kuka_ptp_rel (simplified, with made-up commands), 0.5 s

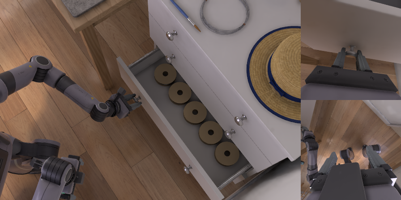R joints 109 -3 -83 73 -73 101 -101, 399 59 416, 0 0 -100, 0 -100 0, 94. L joints 16 45 -35 94 -2 -72 -96, 491 449 69, 52 53 -67, 71 -70 0, 34. Torso joints 12. Camera 681 -18 1568, -8 30 -95, 98 17 -3

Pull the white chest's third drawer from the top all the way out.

L: PTP_REL {A1 -7.04, A2 -0.68, A3 0.87, A4 15.54, A5 3.83, A6 -12.73, A7 1.77}
L: GRIP(0.0)
